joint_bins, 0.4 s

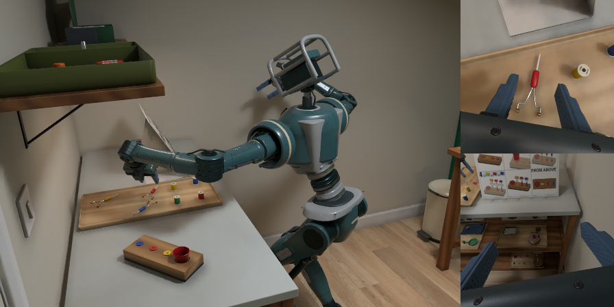R joints 65 79 -33 106 -51 66 -42, 447 -269 1108, 43 80 -42, 90 -41 16, 110. L joints 51 97 -49 82 -49 81 -75, 393 520 924, 32 -52 -79, -85 -52 -1, 50. Torso joints 274. Base. Camera -760 1295 1536, 64 -68 -36, -74 -67 -4

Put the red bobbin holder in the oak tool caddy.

128 128 128 128 128 128 128 255 127 127 126 130 128 124 129 60 128 128 128 128
